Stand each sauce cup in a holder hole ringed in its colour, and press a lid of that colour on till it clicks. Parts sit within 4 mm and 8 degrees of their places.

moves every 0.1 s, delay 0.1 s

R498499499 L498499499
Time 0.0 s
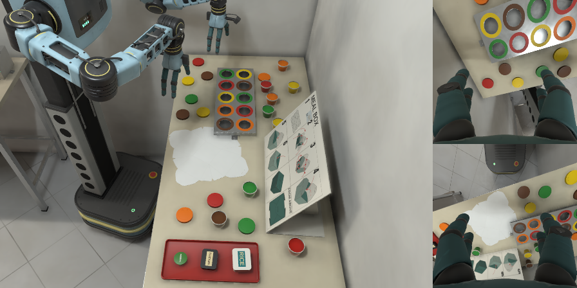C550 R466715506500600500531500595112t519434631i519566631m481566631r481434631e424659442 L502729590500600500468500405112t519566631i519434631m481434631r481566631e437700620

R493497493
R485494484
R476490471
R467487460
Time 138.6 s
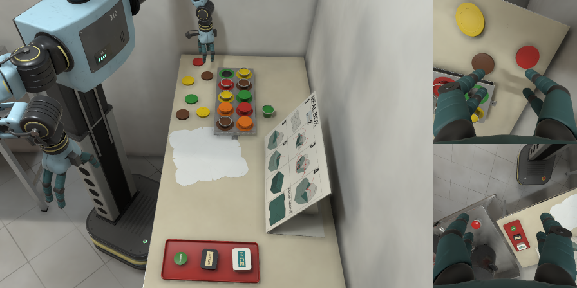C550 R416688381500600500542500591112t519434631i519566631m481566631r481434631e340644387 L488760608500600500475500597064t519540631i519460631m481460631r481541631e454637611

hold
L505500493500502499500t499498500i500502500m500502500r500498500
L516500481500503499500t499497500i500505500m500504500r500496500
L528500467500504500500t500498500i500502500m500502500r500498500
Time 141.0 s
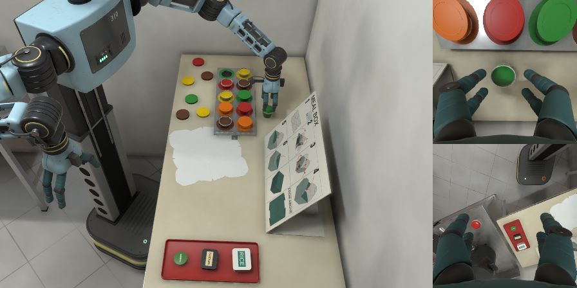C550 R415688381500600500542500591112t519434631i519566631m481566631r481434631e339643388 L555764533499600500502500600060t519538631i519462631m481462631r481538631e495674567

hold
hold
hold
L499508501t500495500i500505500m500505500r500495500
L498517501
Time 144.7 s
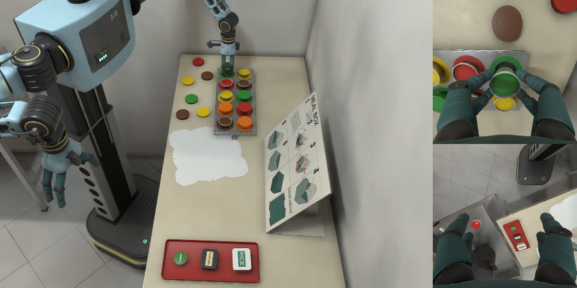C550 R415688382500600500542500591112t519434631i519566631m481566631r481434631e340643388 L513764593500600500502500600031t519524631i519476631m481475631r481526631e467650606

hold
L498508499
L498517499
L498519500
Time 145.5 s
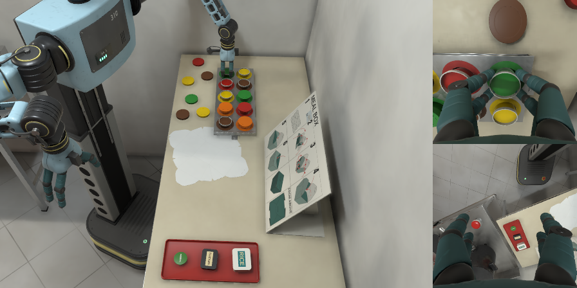C550 R415688382500600500542500591112t519434631i519566631m481566631r481434631e340643388 L512772593500600500502500600031t519524631i519476631m481475631r481525631e469654605

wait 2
Lt500496499i500505499m500506499r500494499
L499501500t500499500i500502500m500502500r500498500
L499500500t500501500i500499500m500499500r500501500
L499498500t500503500i500497500m500497500r500503500
L499494500t500505500i500495500m500495500r500505500
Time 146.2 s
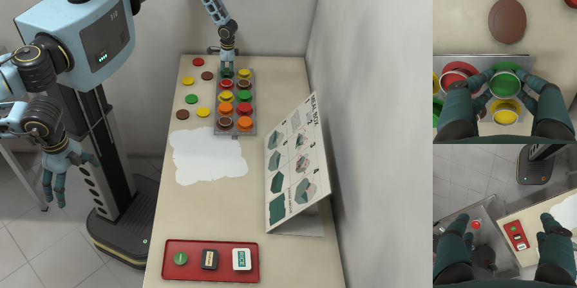C550 R415688381500600500542500591112t519434631i519566631m481566631r481434631e340643388 L512772593500600500503500600033t519525631i519475631m481474632r481526631e470654605

L499489500t500516500i500483500m500484500r500516500
L496483501i500486500m500486500
L491479501t500510500m500490500r500509500
L476480502
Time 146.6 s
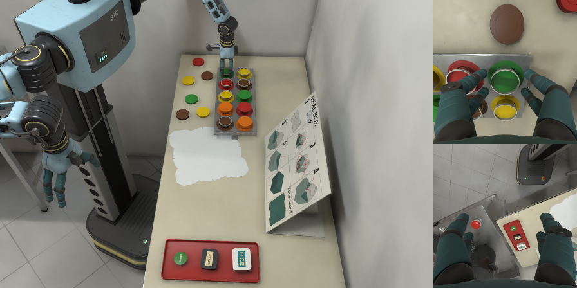C550 R415688382500600500542500591112t519434631i519566631m481566631r481434631e340643388 L511768593500600500503500600061t519539631i519462631m481462632r481539631e468652606

L461485503i500499500e479476510
L450495503e480478508
L449505503e484486506
L460514503
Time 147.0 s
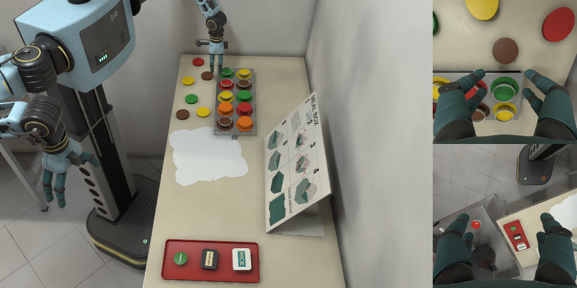C550 R415688382500600500542500591112t519434631i519566631m481566631r481434631e340644388 L498763594501600500503500600064t519540631i519460631m481460632r481540631e462644609

L476519501
L490517500
L497512500
hold
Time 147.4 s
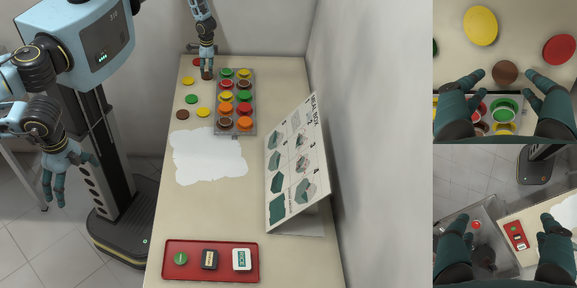C550 R415688382500600500542500591112t519434631i519566631m481566631r481434631e340643388 L490769594500600500503500600064t519540631i519460631m481460632r481540631e461644609

hold
hold
L498510499t500495500i500505500m500504500r500495500
L498519499
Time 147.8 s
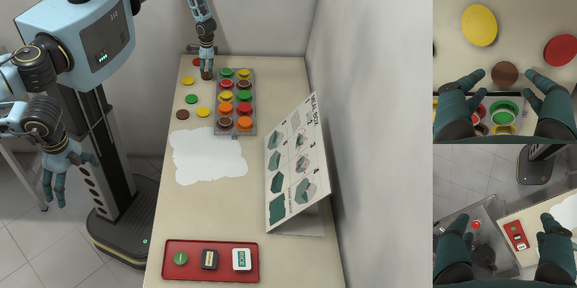C550 R415688382500600500542500591112t519434631i519566631m481566631r481434631e340643388 L490770594500600500503500600064t519540631i519460631m481460632r481540631e462645609

L498521499i500505500r500495500
L499516500t500495500i500505500m500504500r500495500
Lt500495500i500505500m500505500r500495500
L500503500t500495500i500505500r500495500
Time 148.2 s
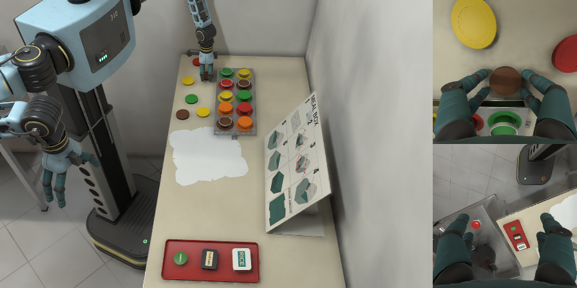C550 R415688382500600500542500591112t519434631i519566631m481566631r481434631e340643388 L489777594500600500503500600052t519534631i519466631m481464632r481535631e465650607

Lt500495500i500505500m500505500r500495500
Lt500495500i500505500m500506500r500495500
Lt500495500i500505500r500495500
Lt500497500i500500499m500506500r500500499
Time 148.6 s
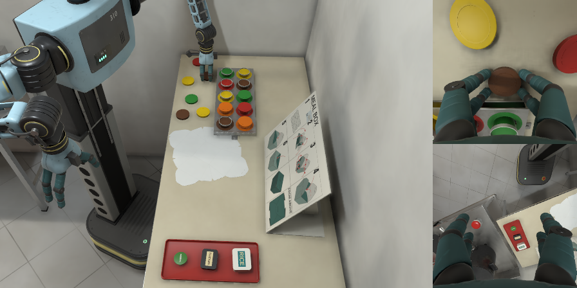C550 R415688381500600500542500591112t519434631i519566631m481566631r481434631e340643388 L489777594500600500503500600043t519529631i519470631m481468632r481530631e465651607

Lt500497499i500504499m500504499r500496499
Lt500495498i500508498m500508498r500492498
hold
L499499501
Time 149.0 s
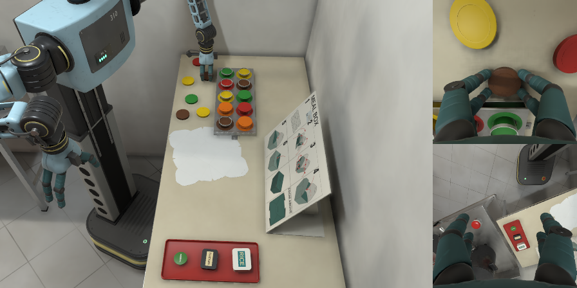C550 R415688381500600500542500591112t519434631i519566631m481566631r481434631e340643388 L489777594500600500503500600041t519528631i519471631m481469631r481529631e465651607

L499494501t499497500
L500485500
L502470498
L507458496
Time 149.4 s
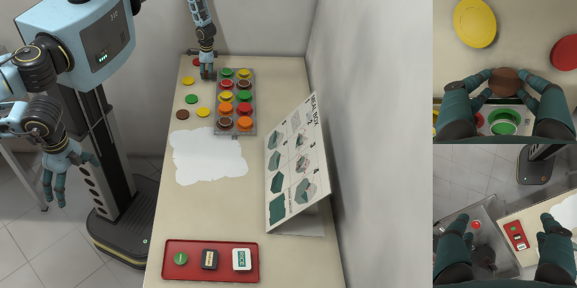C550 R415688382500600500542500591112t519434631i519566631m481566631r481434631e340643388 L489774594500600500503500600041t519528631i519471631m481470631r481529631e464649608

L522462489
L537475482
L548488476
L552496474
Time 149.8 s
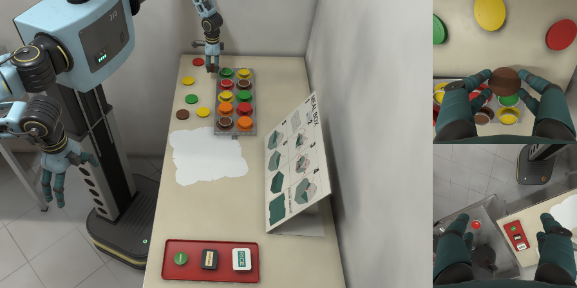C550 R415688381500600500542500591112t519434631i519566631m481566631r481434631e340643388 L498762590500600500503500600041t518528631i519471631m481470631r481529631e461643609

L553499474
L553500474
L553499474
L550499474
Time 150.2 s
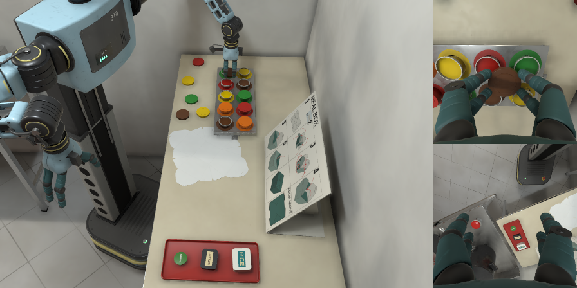C550 R415688382500600500542500591112t519434631i519566631m481566631r481434631e340643388 L518762581499600500503500600041t518528631i519471631m481470631r481529631e469652605

L542500478
L531501484
L519502491
L510502495
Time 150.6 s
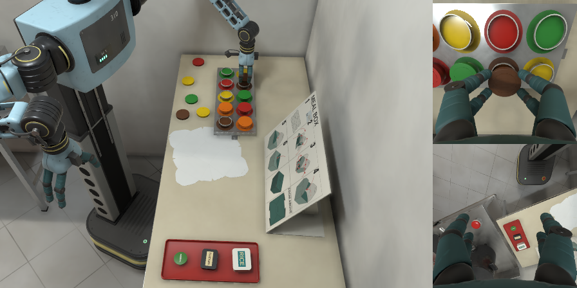C550 R415688381500600500542500591112t519434631i519566631m481566631r481434631e340643388 L533762573499600500503500600041t518528631i519471631m481470631r481529631e477660599

hold
hold
hold
hold
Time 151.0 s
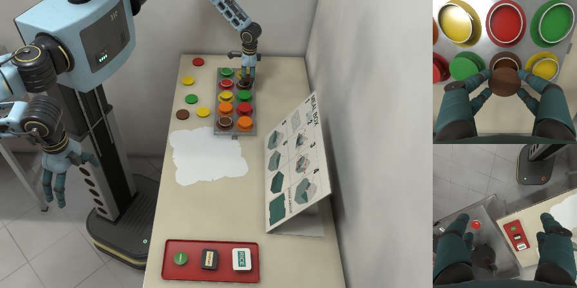C550 R415688381500600500542500591112t519434631i519566631m481566631r481434631e340643388 L534763573500600500503500600041t518528631i519471631m481470631r481529631e479662597

L492506499
L486512499
L487512499
L492508500
L497504500
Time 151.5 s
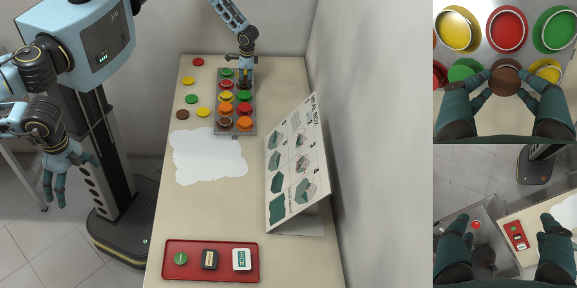C550 R415688381500600500542500591112t519434631i519566631m481566631r481434631e340643388 L531766572500600500503500600041t518528631i519471631m481470631r481529631e478662597

hold
hold
hold
L499499500
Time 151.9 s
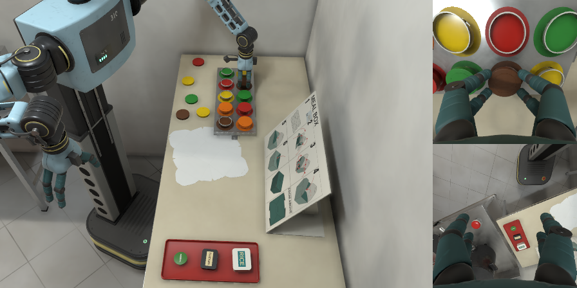C550 R415688381500600500542500591112t519434631i519566631m481566631r481434631e340643388 L531767572500600500503500600041t518528631i519471631m481470631r481529631e478663597

Lt500497499i500505499m500505499r500495499
L500500500t500499500i500502500m500502500r500498500
L501502500t500501500i500499500m500499500r500501500
L501504500t500503500i500497500m500497500r500503500
L500505501t500505500i500495500m500495500r500505500
L499505504t500512500i500489500m500489500r500511500
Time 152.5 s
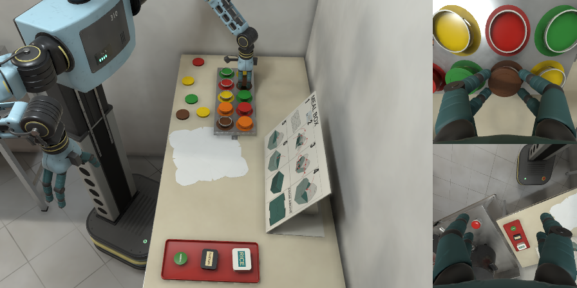C550 R415688381500600500542500591112t519434631i519566631m481566631r481434631e340643388 L531768572500600500503500600044t519530631i519470631m481468631r481531631e478663597

L499504507t500509500i500491500m500493500r500508500
L499502509i500494500
L499500509
L499496503
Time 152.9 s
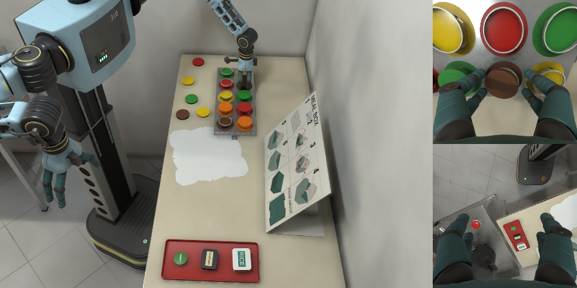C550 R415688381500600500542500591112t519434631i519566631m481566631r481434631e340643388 L531770574500600500503500600063t519540631i519461631m481460631r481539631e478664597

L499492498
L499486496
L497482496
L485483490
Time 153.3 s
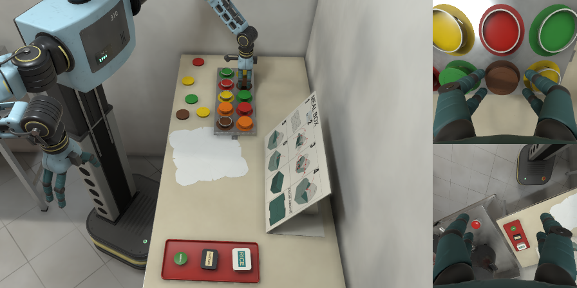C550 R415688381500600500542500591112t519434631i519566631m481566631r481434631e340643388 L531767574500600500503500600063t519540631i519460631m481460631r481540631e478663598

L471487482
L457493474
L450497469
L447499466
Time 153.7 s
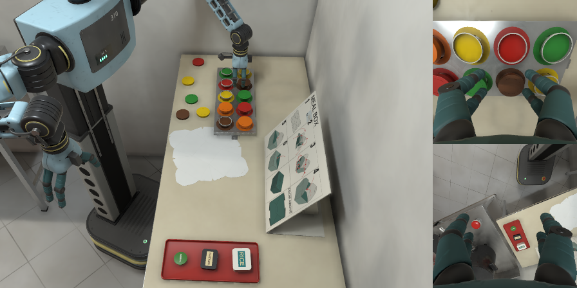C550 R415688382500600500542500591112t519434631i519566631m481566631r481434631e340643388 L523763569500600500503500600063t519540631i519460631m481460631r481540631e474658601

L446500465
L446500465
L446500465
L446500465499499500500
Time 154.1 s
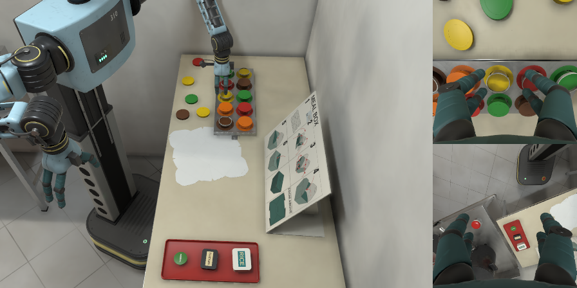C550 R415688381500600500542500591112t519434631i519566631m481566631r481434631e340643388 L504762556500600501503499600063t519540631i519460631m481460631r481540631e472657603

L446500466
L447499465e508513492
L447500466
L448503466
